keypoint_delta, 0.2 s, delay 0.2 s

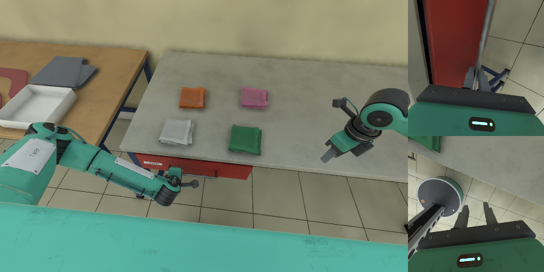R 394 497 277, 0 100 0, 91 0 42, 35. L -112 780 344, 9 74 66, -9 67 -74, 12. Base. Head 6 54. Camera 1470, 0 81 58, 100 0 0

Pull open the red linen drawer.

R500499498500501501500501501 L498499472499497503498505494 B500500500
